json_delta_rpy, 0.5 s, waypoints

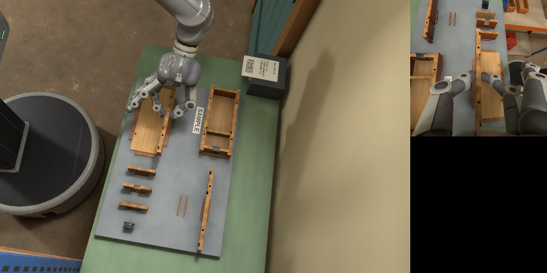R 638 -96 109, -20 -56 -80, -98 19 11, 6, tips 0 -17 175, 30 99 175, 0 13 177, -30 101 174. Base. Camera 672 -510 969, 8 37 -93, 100 2 9

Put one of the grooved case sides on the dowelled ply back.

{"arm": {"position": {"x": -5.2, "y": 22.6, "z": -31.7}, "rotation": {"roll": -0.1, "pitch": -0.1, "yaw": -0.1}, "grip": 0.00, "thumb": {"thumb_x": 0.0, "thumb_y": 8.4, "thumb_z": -3.0}, "index": {"index_x": 0.0, "index_y": -0.1, "index_z": 0.1}, "middle": {"middle_x": 0.0, "middle_y": -11.9, "middle_z": -4.8}, "ring": {"ring_x": 0.0, "ring_y": -5.5, "ring_z": 2.5}}}
